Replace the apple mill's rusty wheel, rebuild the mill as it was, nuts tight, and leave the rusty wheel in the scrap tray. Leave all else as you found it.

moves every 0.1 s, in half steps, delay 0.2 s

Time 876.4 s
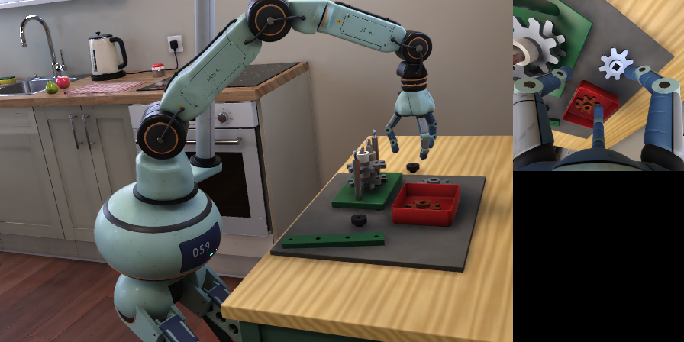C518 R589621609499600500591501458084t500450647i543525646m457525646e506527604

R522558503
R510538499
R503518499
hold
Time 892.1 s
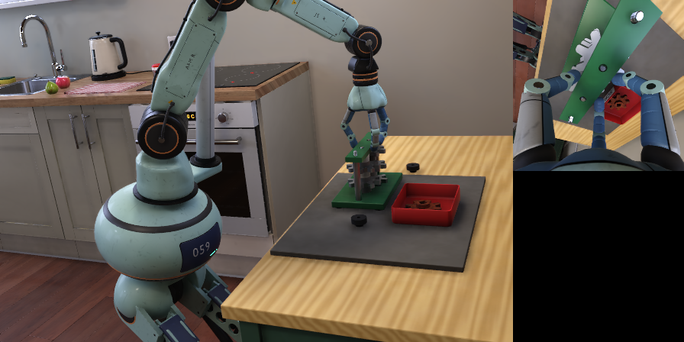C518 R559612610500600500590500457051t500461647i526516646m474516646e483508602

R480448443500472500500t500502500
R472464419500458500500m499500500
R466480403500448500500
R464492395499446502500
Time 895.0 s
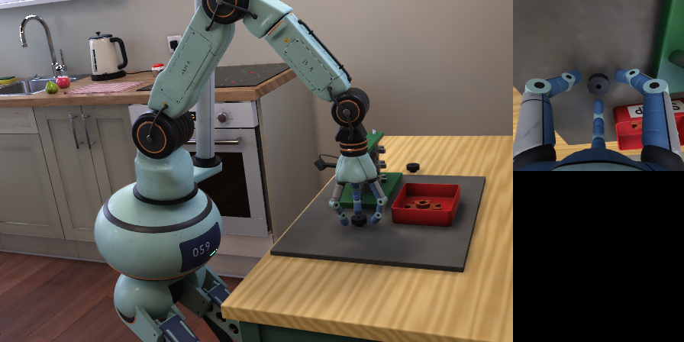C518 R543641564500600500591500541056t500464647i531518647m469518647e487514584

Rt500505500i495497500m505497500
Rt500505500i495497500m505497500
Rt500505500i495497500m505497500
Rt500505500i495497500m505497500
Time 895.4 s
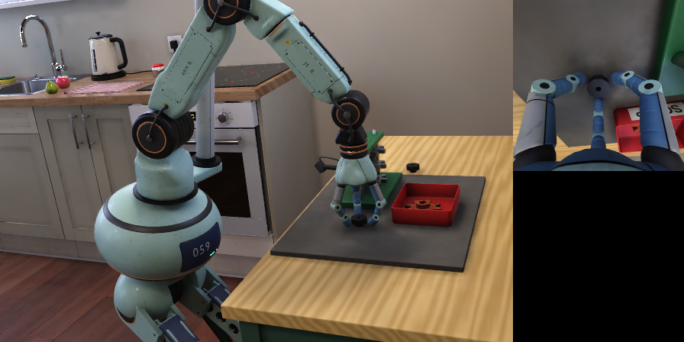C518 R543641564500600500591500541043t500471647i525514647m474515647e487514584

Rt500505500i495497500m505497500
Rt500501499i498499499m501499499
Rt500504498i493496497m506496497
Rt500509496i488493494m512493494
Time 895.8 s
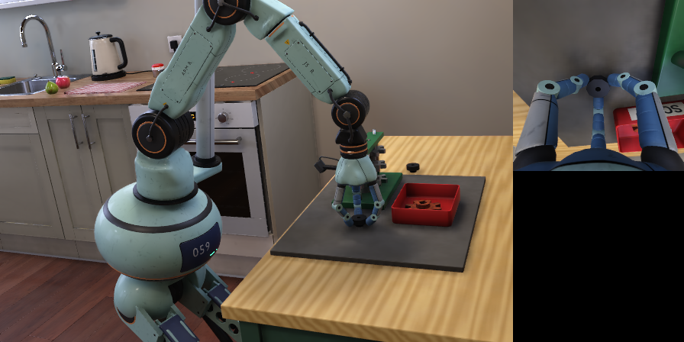C518 R543641564500600500591500541033t500476647i521512647m479512647e487514584

Rt500511496i486492493m515492493
R500498500
R500486500m514493494
R500468500
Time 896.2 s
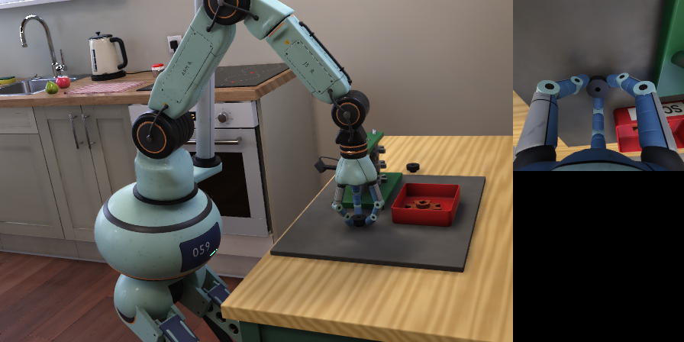C518 R543641564500600500591500541030t500476646i519511646m480511646e487514584

R500444500
R500424500
R499416502
R499416502500494500500
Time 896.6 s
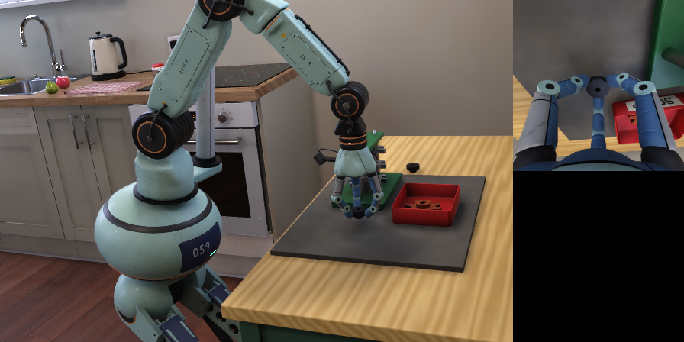C518 R543635564500600500591500541030t500476646i519511646m480511646e483511585

R502420511500468500500
R503428524500438500500
R507440533500416500500
R506454538499404502500
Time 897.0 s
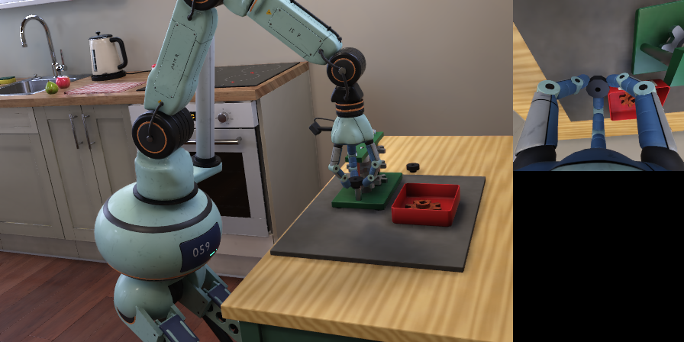C518 R543617565500600500587500550030t500476646i519511646m480511646e474505589

R506460538499402502500
R508460539502398501500
R508464539502400501500
R506466538500400500500
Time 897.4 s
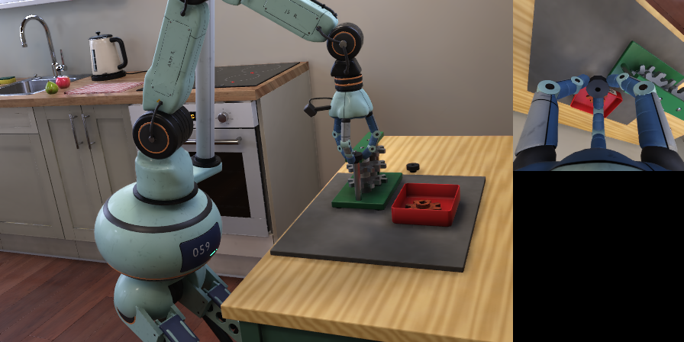C518 R544605573500600499536501593030t500476646i519511646m480511646e469502593

R506476538500400500500
R505486539500398500500
R506498538502400501500
R506502538502402501500
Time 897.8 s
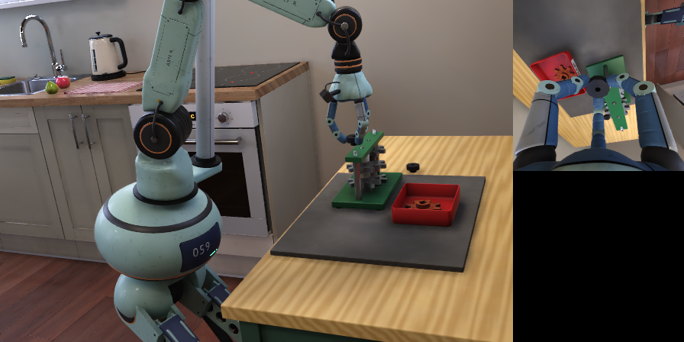C518 R546598581500600499462500592030t500476646i519511646m480511646e467501595

R505508529501424498500
R504510519501448498500
R502506508500474500500
hold
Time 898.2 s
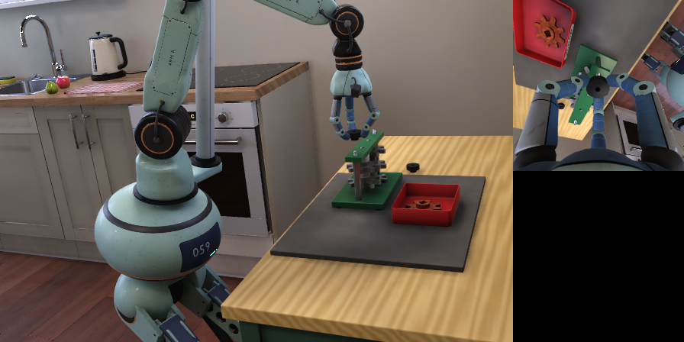C518 R547598589500600500412500547030t500476646i519511646m480511646e468501596

R500500500
hold
R500502500501500498500
R500512500500494500500
R498522499500488500500
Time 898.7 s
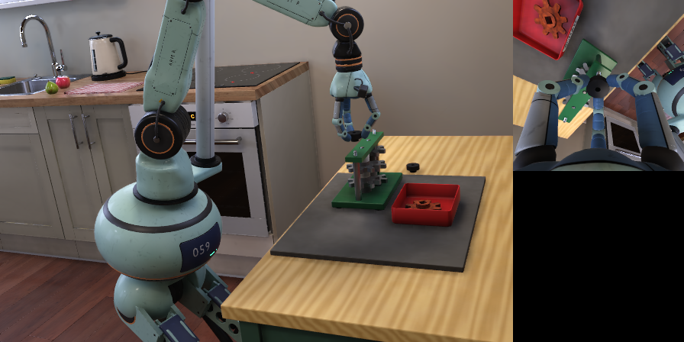C518 R547599590500600500407500537030t500476646i519511646m480511646e468501597

R498526499500488500500
R498526499500492500500
R499520502m513492494
R500514500
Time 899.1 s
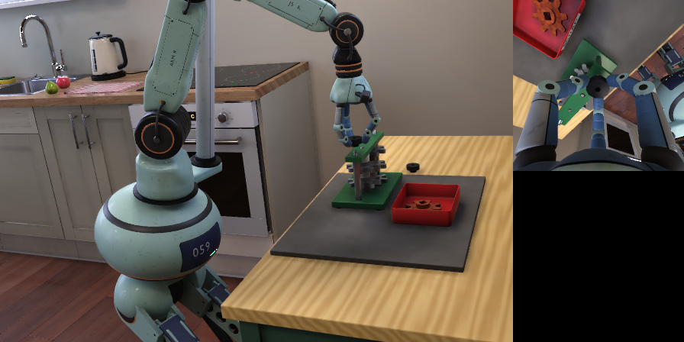C518 R547603590500600500405500530030t500476646i519511646m480511646e469501596

R500512500
R500510500
R500506500
hold
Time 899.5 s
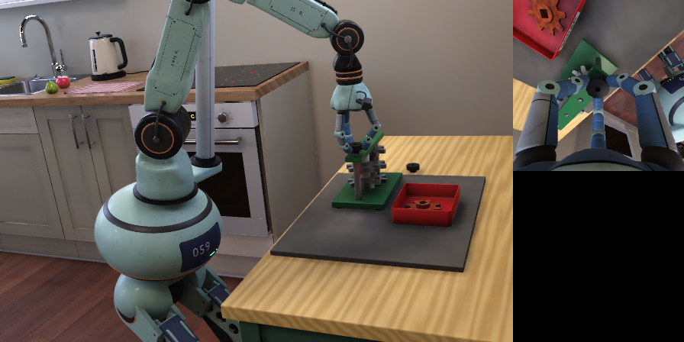C518 R547607590500600500404500529030t500476646i519511646m480511646e471502596

hold
R500502500500550500500
R500502500500598500500
R500502500500618500500
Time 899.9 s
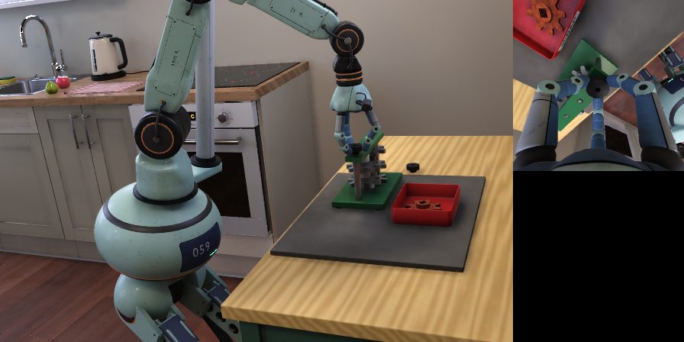C518 R547607590500600500406500533030t500477646i519511646m480511646e471502596

R500502500500620500500
R500502500502620501500
R500502500502620501500
R500502500500622500500
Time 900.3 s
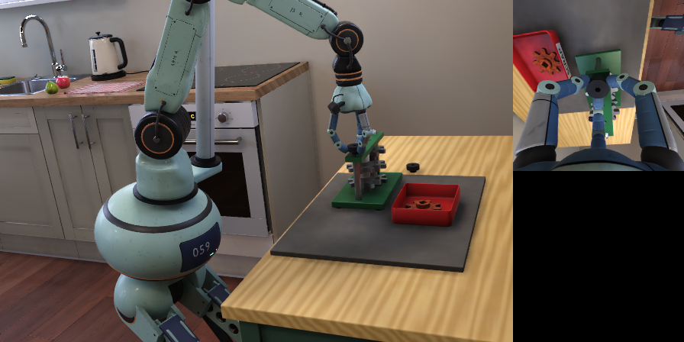C518 R547607590500600500464500593030t500477646i519511646m480511646e471502596

R500502500499622502500
R500502500502622501500
R500502500502620501500
R500502500500620500500
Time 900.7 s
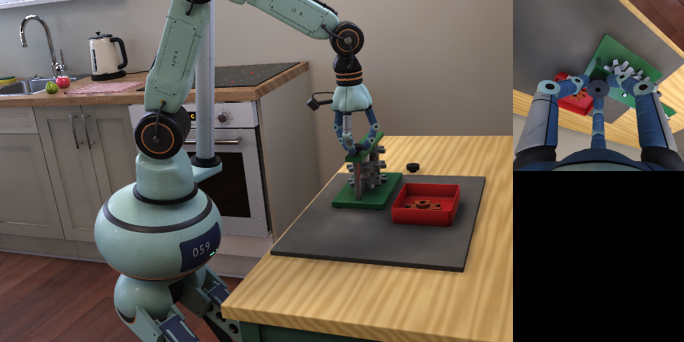C518 R547607591500600500551500586030t500477646i519511646m480511646e471502596

R500504500500620500500
R500502500500620500500
R500502500502622501500
R500502500502620501500
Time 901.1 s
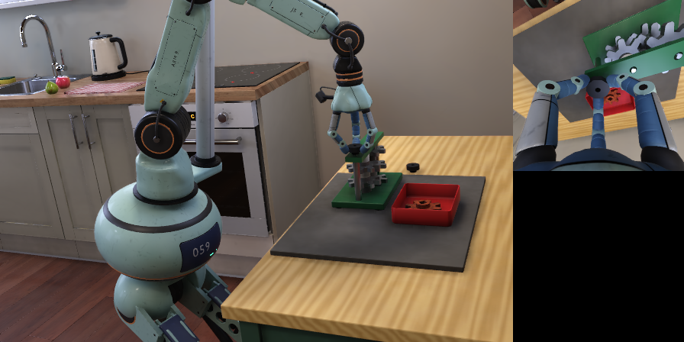C518 R547607590500600500599500514030t500477646i519511646m480511646e471502596

R500502500500618500500
R500502500500618500500
R498502499500618500500
R498502499500622500500
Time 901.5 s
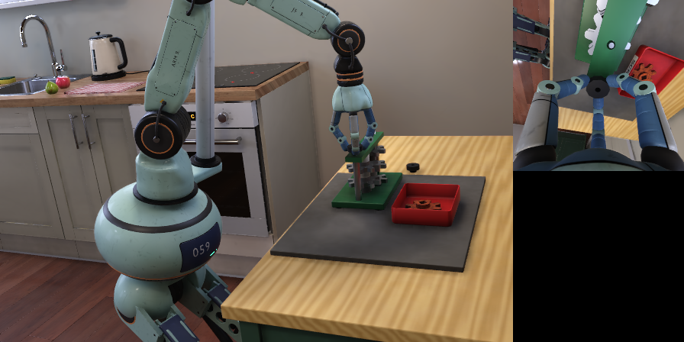C518 R547607590500600500573500432030t500477646i519511646m480511646e472502596

R500502500500620500500
R500502500500620500500
R500502500500620500500
R500502500500620500500
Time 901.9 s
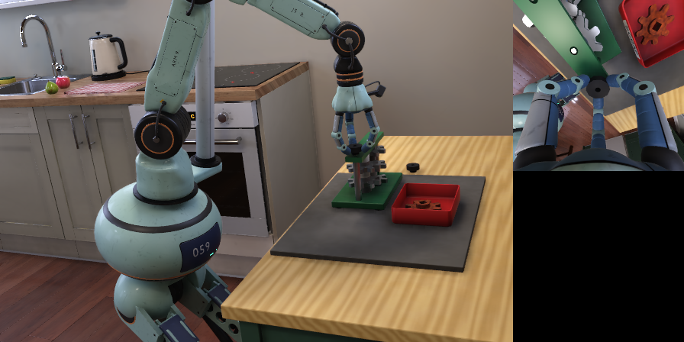C518 R547607590500600500492500400030t500477646i519511646m480511646e472502596

R500502500500620500500
R500502500500620500500
R500502500500610500500
R500502500500570500500
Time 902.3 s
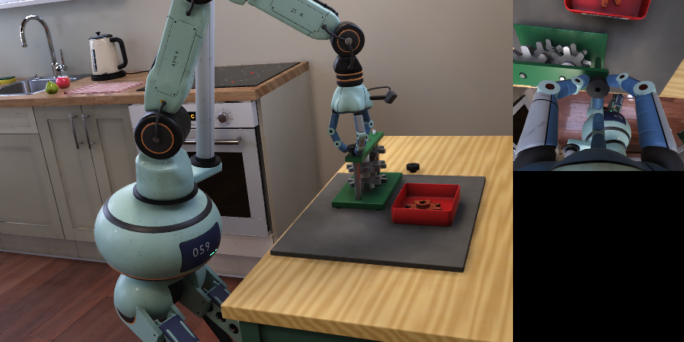C518 R547607590500600500417500444030t500477646i519511646m480511646e472502596

hold
hold
hold
R500502500500500500500t500505498i494497497m507496497
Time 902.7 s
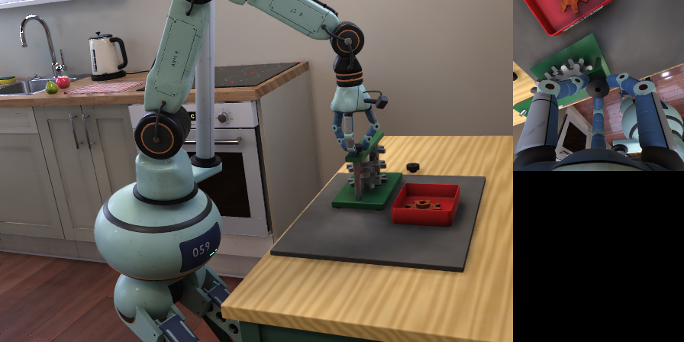C518 R547607590500600500401500483030t500477646i519511646m480511646e471502596

R500502500500502500500t500501500i499500500m501500500
Rt500498500i502501500m498501500
R501502498500492500500t500496500i503502500m496502500
R500502500500450500500t500496500i503502500
R500500500500404500500
